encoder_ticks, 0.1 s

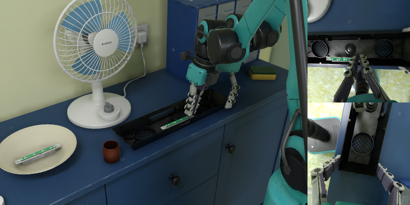R joints 26 28 157 14 91 -96, 406 -290 23, 8 23 -97, 95 -32 0, 100. L joints -43 30 143 -8 83 37, 425 -143 53, 18 3 -98, -12 -99 -5, 8. Torso joints 114. Camera 37 644 599, 48 -71 -52, -83 -56 0
2338,2364,3836,2208,3088,950,100,1556,2393,3672,1956,2997,2464,8,114

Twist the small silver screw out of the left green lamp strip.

2339,2364,3835,2208,3089,950,96,1576,2377,3688,2004,2957,2097,9,114
